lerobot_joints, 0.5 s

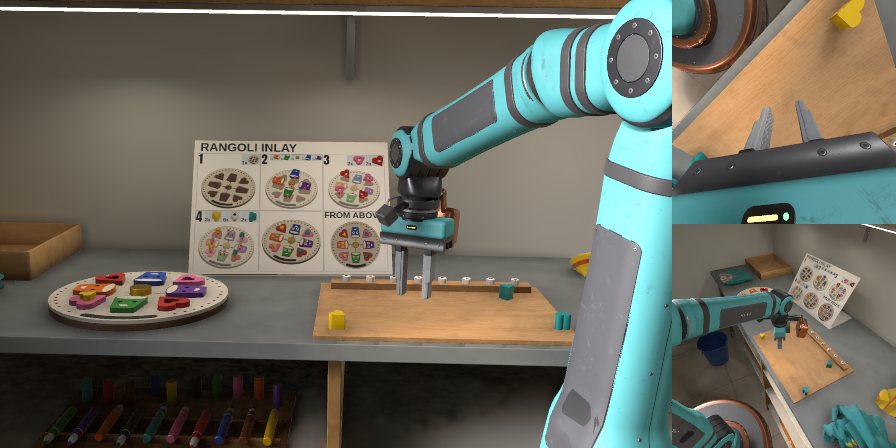R joints -43 -15 124 1 71 47, 369 295 66, -1 1 -100, 8 100 1, 33. Camera -779 -64 404, 90 39 -19, 40 -92 2
{"j1.pos": -43.3, "j2.pos": -14.8, "j3.pos": 123.9, "j4.pos": 0.9, "j5.pos": 70.9, "j6.pos": 47.4, "grip.pos": 30}

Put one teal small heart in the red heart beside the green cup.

{"j1.pos": -19.0, "j2.pos": -18.6, "j3.pos": 126.8, "j4.pos": 0.1, "j5.pos": 71.8, "j6.pos": 23.3, "grip.pos": 30}
